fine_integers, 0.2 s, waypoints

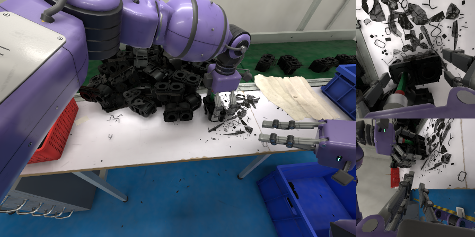R 407 -291 108, 52 74 -42, -24 -34 -91, 20. L 597 -192 44, 0 0 -100, -100 -9 0, 128. Camera 212 -7 462, 62 -6 -78, -10 -100 0
40733,-29098,10813,-19332,6127,-3897,2019,59745,-19244,4377,23209,-21146,-23,12800

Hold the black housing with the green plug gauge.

40736,-29111,10808,-19329,6131,-3899,2018,59743,-19250,4377,23208,-21147,-24,8997
